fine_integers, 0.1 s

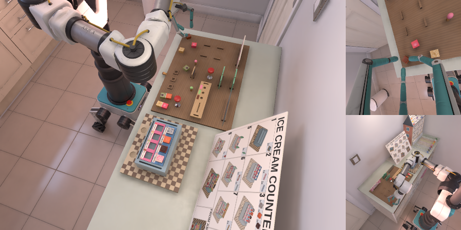R 405 157 922, 32 34 -88, -62 -63 -47, 36, tips 0 -24 199, 21 13 199, -21 12 200. Base. Camera 695 -618 1615, -22 43 -88, 92 39 -4
40502,15698,92240,-24775,10205,-2425,3601,0,-2433,19911,2111,1265,19946,-2112,1196,19975,0,0,0

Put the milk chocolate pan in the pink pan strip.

40876,16142,92002,-25927,10669,-1824,3616,0,-2453,19916,2109,1248,20017,-2145,1205,19983,4,-15,1
